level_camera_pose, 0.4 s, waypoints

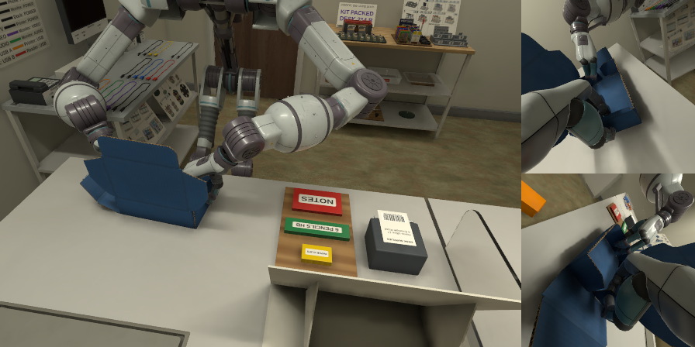R -364 643 721, -8 90 -44, 98 -1 -20, 0, tips 25 46 133, 28 64 135, 9 55 78. L -143 638 710, -1 100 -1, 100 1 -7, 14, tips 22 -41 152, 30 -74 153, 5 -78 154. Base. Camera 681, 2 61 79, 100 -3 0
R409661430492590456598499480000t500500500i500500500m500500500 L464660428499600499600501493014t500500500i500500500m500500500 B500500500

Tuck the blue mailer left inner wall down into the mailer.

R409661430491590457598500480000t504521488i504482487 L464662428498600499600502493000t501487497i500507498m501506499
